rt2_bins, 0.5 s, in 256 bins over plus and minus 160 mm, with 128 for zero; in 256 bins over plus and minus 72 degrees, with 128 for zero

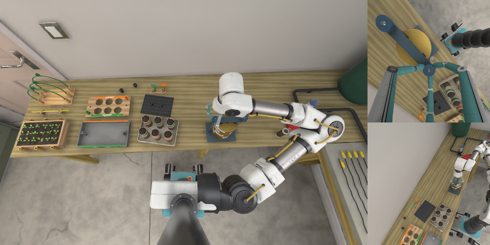R 379 -160 230, 0 0 -100, -37 93 0, 26, tips 0 -19 198, 20 8 199, -12 13 198. Base. Camera 74 -6 963, 36 1 -93, 2 -100 0

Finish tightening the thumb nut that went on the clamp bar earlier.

0 128 128 128 128 128 35 186 128 129 127 125 128 126 128 125 126 128 128 128
